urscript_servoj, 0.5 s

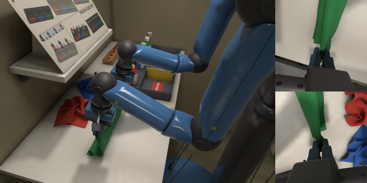R joints -26 4 107 -4 -102 -63, 453 -52 132, 17 0 -98, 98 -4 17, 9. L joints -5 -1 114 -1 -102 -83, 455 183 134, 18 0 -98, -98 -3 -18, 10. Torso joints 767. Base. Camera 213 625 704, 17 -77 -62, -97 -24 3
servoj([-0.4558, 0.0711, 1.8705, -0.0778, -1.7839, -1.0977]) # right
rq_move(230) # right
servoj([-0.0958, -0.0232, 1.9834, -0.0165, -1.7830, -1.4520]) # left
rq_move(229) # left
set_torso([0.767])
set_base([0.000, 0.000, 0.0000])

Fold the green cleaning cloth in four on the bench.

servoj([-0.4554, 0.1537, 2.0211, -0.1499, -1.8671, -1.1739]) # right
rq_move(234) # right
servoj([-0.0938, 0.0636, 2.1377, -0.0321, -1.8654, -1.4996]) # left
rq_move(233) # left
set_base([0.000, 0.000, 0.0001])
